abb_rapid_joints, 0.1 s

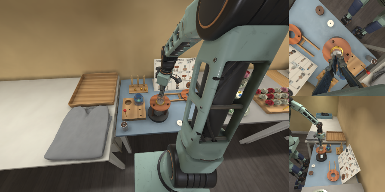R joints 4 15 2 118 -1 47 -59, 436 -18 248, 0 0 -100, -84 53 0, 4. Torso joints 350. Base. Camera -3 129 762, 64 -5 -76, -8 -100 0
MoveAbsJ [4.4,15.4,2.1,117.9,-0.9,46.8,-59.4], vmax, fine, tool0;
g_MoveTo 4.3;
Set_torso [349.8];
Set_base [0.0,0.0,0.0];

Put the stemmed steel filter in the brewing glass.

MoveAbsJ [4.4,15.6,2.1,118.0,-0.9,46.5,-59.4], vmax, fine, tool0;
g_MoveTo 0.0;
Set_base [0.0,-0.2,0.0];
